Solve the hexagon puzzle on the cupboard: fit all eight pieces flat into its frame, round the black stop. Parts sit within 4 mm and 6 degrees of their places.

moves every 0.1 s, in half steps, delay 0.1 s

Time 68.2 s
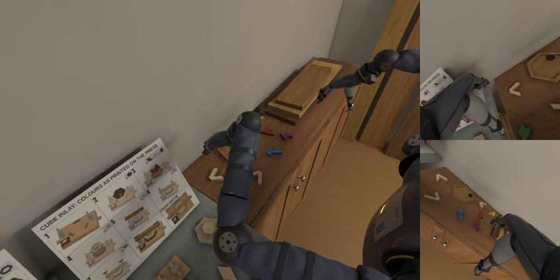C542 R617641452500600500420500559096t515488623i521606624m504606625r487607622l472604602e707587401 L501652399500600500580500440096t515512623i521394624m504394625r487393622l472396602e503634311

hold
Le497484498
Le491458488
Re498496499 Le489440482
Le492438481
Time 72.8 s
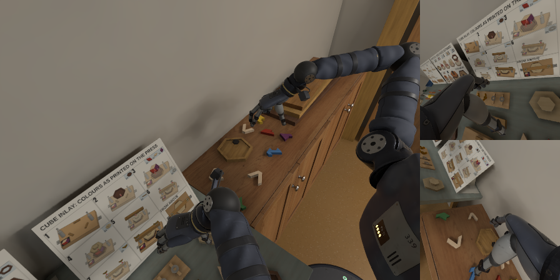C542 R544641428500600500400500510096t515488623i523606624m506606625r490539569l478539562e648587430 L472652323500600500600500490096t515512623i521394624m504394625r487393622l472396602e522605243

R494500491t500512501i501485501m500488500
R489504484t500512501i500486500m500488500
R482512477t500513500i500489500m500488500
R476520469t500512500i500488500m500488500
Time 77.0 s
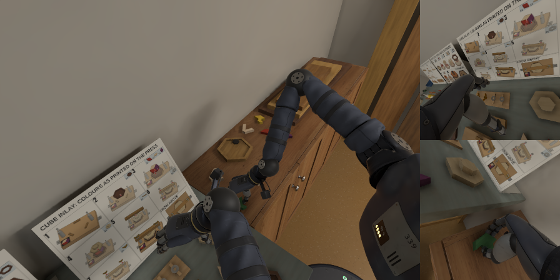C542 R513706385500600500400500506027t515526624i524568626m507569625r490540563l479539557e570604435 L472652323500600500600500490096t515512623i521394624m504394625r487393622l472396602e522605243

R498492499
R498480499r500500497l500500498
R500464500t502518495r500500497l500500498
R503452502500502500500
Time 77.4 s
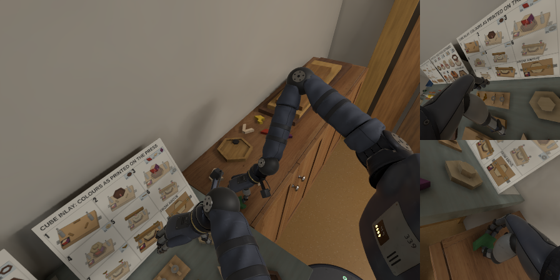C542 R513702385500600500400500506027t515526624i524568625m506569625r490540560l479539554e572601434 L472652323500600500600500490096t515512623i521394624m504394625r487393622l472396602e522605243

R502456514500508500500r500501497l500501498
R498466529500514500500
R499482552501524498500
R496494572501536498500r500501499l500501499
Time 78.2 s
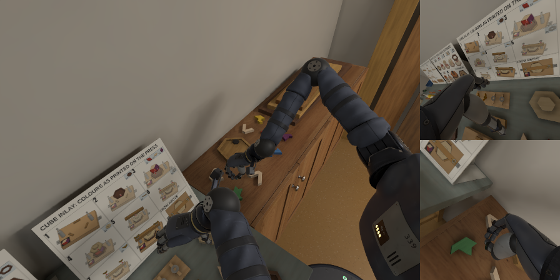C542 R512695413500600499414500552003t516542621i523559624m506560623r490541558l478541553e585598440 L472652323500600500600500490096t515512623i521394624m504394625r487393622l472396602e522605243

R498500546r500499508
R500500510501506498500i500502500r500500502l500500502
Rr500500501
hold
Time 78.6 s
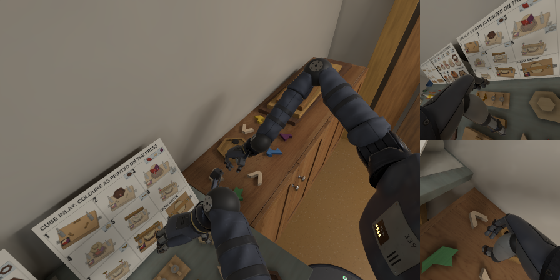C542 R511695419500600500420500561021t515529624i524565625m507565625r490540566l479539559e586598440 L472652323500600500600500490096t515512623i521394624m504394625r487393622l472396602e522605243

R500500500t500499500i500501500m500501500
Rt500491500i500509500m500509500
Rt500490500i500510500m500510500
hold
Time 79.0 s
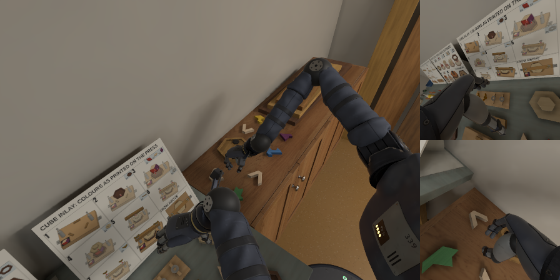C542 R511695419500600500420500560038t515521624i524574625m507573625r490541566l479539559e586598440 L472652323500600500600500490096t515512623i521394624m504394625r487393622l472396602e522605243

hold
hold
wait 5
R502500491500498500500
R501500478500494500500
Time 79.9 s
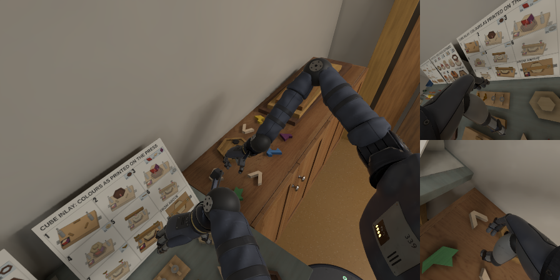C542 R512695419500600500420500560041t515519624i524575625m507575625r490541566l479539559e585598440 L472652323500600500600500490096t515512623i521394624m504394625r487393622l472396602e522605243

R503498460500488500500
R505498444500484500500
R506500432500482500500
R507504430500480500500
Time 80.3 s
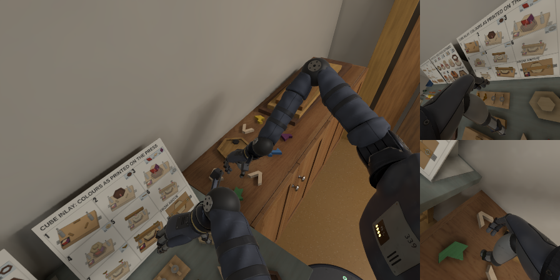C542 R512695410500600500415500553041t515519624i524575625m507575625r490541566l479539559e581597438 L472652323500600500600500490096t515512623i521394624m504394625r487393622l472396602e522605243

R505508441500482500500
R503512457499486502500
R504512475
R503510490500498500500
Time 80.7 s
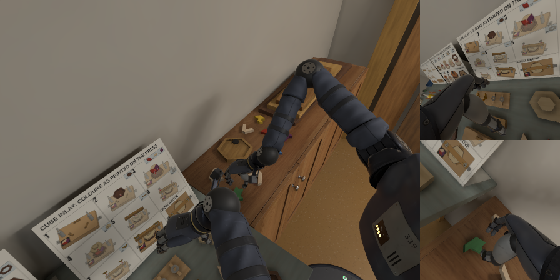C542 R513697398500600500409500542041t515519624i524575625m507575625r490541566l479539559e576598436 L472652323500600500600500490096t515512623i521394624m504394625r487393622l472396602e522605243

hold
hold
R500500500
hold
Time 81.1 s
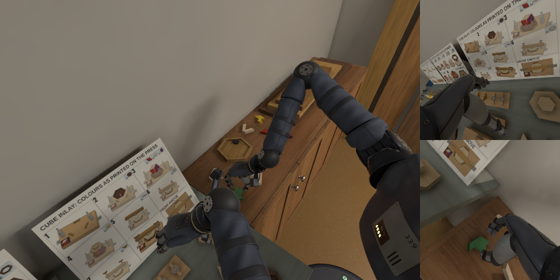C542 R513698397500600500409500542041t515519624i524575625m507575625r490541566l479539559e576598436 L472652323500600500600500490096t515512623i521394624m504394625r487393622l472396602e522605243

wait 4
R500510500
R500520500
R500530500500498500500
R500534500t500505500i500496500m500495500
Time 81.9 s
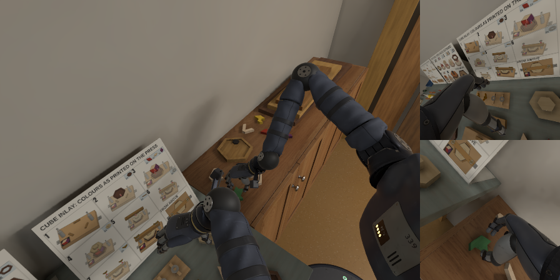C542 R513702397500600500409500541041t515519624i524575625m507575625r490541566l479539559e574600436 L472652323500600500600500490096t515512623i521394624m504394625r487393622l472396602e522605243

R501530498t500506500i500495500
R500520500t500506500i500495500m500495500
R500510500t500505500i500495500m500494500
Rt500504500i500495500
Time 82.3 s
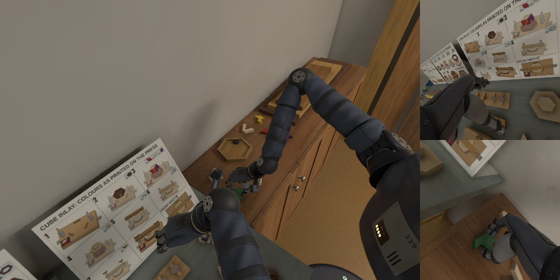C542 R513706397500600500409500541030t515524625i524570626m507570626r490541566l479539559e571604435 L472652323500600500600500490096t515512623i521394624m504394625r487393622l472396602e522605243

Rt500503499i500498499m500498499
Rt501511497i499496499m499496498r500500498l500500498
Rt502518495i499493498m499493497r500500497
Rt502519495m499492497l501500497
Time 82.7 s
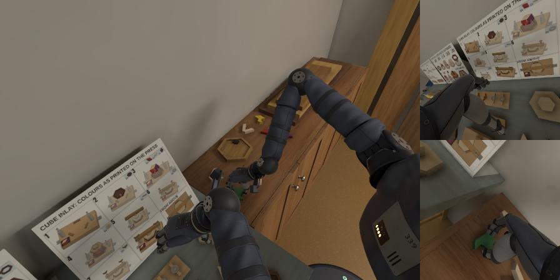C542 R513706397500600500409500541028t515526624i523569625m506569625r490541564l479539558e571604435 L472652323500600500600500490096t515512623i521394624m504394625r487393622l472396602e522605243

R500498500i499491498m500491497r500500497
R500490500i499490498r500500497l501501498
R500478500l500500498
R500464500r500500497l500500498
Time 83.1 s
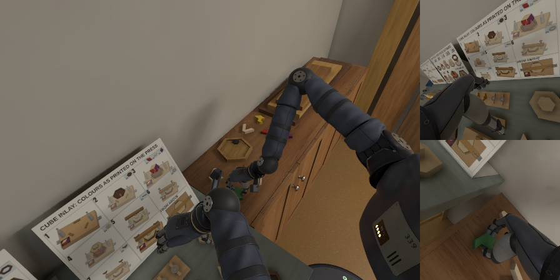C542 R513703397500600500409500541027t515526624i524569625m506568625r491540561l479540555e573602436 L472652323500600500600500490096t515512623i521394624m504394625r487393622l472396602e522605243

R500454503500502500500
R500456513500506500500t501518495r499500497l500501498e524468501
R498466529500512500500
R496482552500522500500
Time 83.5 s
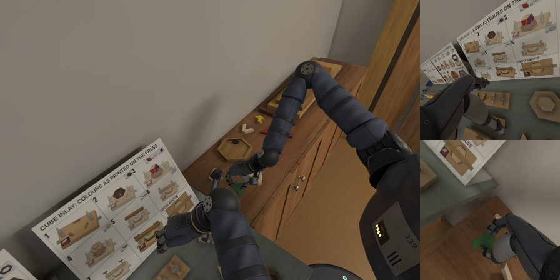C542 R513695400499600500411499545027t515526624i524568625m506568625r490540558l479540553e578597436 L472652323500600500600500490096t515512623i521394624m504394625r487393622l472396602e522605243

R497494573498530499500r500501498l500501498
R496498592498538499500
R495500606500544500500
R496500612503546500500r500502499
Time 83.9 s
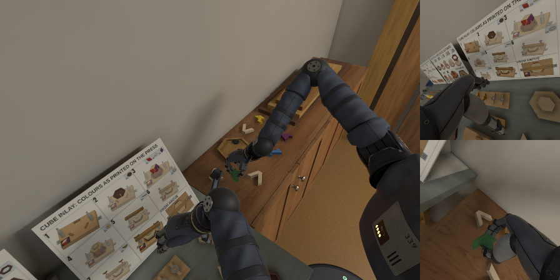C542 R512695420500600499426500568027t515526624i524568625m506568625r490541556l478541551e585599440 L472652323500600500600500490096t515512623i521394624m504394625r487393622l472396602e522605243

R494500614503546500500
R494498614500546500500
R494500614500546500500
R494500614501546498500
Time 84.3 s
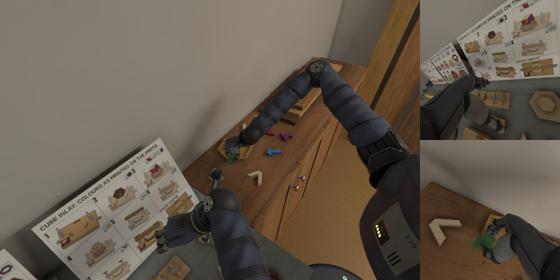C542 R511695444500600499454501589027t515526624i524568625m506568625r490543556l478541551e587601442 L472652323500600500600500490096t515512623i521394624m504394625r487393622l472396602e522605243

R496500612503546500500
R494498604502544501500
R496500592502540501500
R496504572500530500500
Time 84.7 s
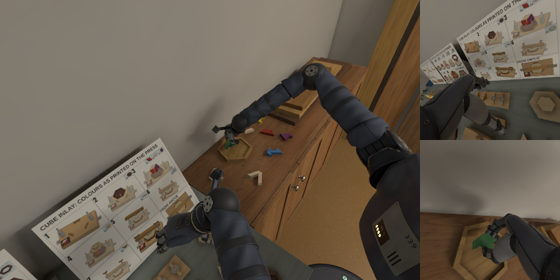C542 R510695469500600500488500599027t515526624i524568625m506568625r490543556l478541551e583603441 L472652323500600500600500490096t515512623i521394624m504394625r487393622l472396602e522605243

R496508552500522500500
R499508532503512500500
R499508514503506500500
hold
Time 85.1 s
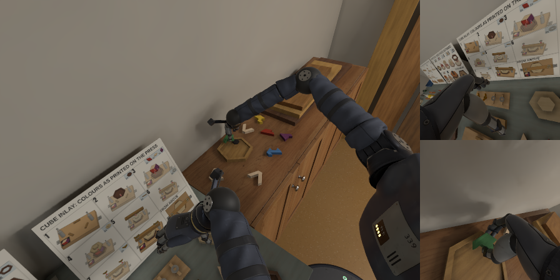C542 R509697475500600500496500600027t515526624i524568625m506568625r490543556l478541551e579606440 L472652323500600500600500490096t515512623i521394624m504394625r487393622l472396602e522605243

hold
hold
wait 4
R501502498
R501504498
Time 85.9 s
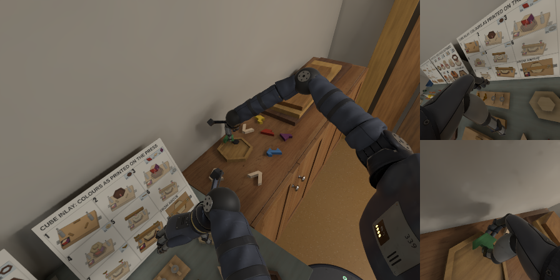C542 R509697475500600500496500600027t515526624i524568625m506568625r490543556l478541551e578606440 L472652323500600500600500490096t515512623i521394624m504394625r487393622l472396602e522605243

R501506498
R498506499
R498508499
R500508500
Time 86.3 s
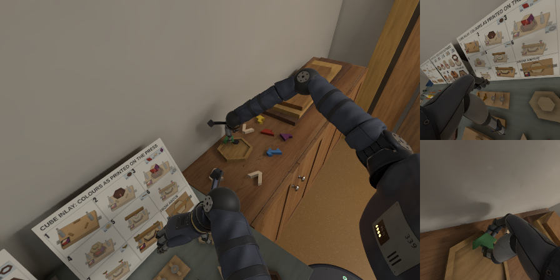C542 R509699475500600500496500600027t515526624i524568625m506568625r490543556l478541551e578606439 L472652323500600500600500490096t515512623i521394624m504394625r487393622l472396602e522605243

R500510500
R500510500
R500510500
R502506501
